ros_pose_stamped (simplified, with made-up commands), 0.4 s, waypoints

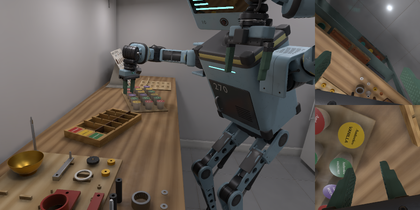R 485 -357 106, 3 -5 -100, 92 40 1, 40. L 385 310 327, 0 0 -100, 0 100 0, 110. Base. Camera 888 750 421, -44 -84 -31, -89 45 5
right_pose: {position: {x: 0.4851, y: -0.3572, z: 0.1060}, orientation: {x: 0.547, y: 0.836, z: -0.014, w: 0.027}}
right_gripper: {position: 0.0398}
left_pose: {position: {x: 0.3851, y: 0.3105, z: 0.3273}, orientation: {x: 0.000, y: 1.000, z: -0.001, w: 0.000}}
left_gripper: {position: 0.1100}
base: {forward: 0.0000, left: 0.0000, turn_left: 0.000}

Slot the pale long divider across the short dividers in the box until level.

right_pose: {position: {x: 0.3986, y: -0.4844, z: 0.1104}, orientation: {x: 0.639, y: 0.769, z: -0.014, w: 0.018}}
left_pose: {position: {x: 0.3851, y: 0.3106, z: 0.3273}, orientation: {x: 0.000, y: 1.000, z: 0.000, w: 0.000}}
base: {forward: 0.0001, left: 0.0001, turn_left: 0.000}
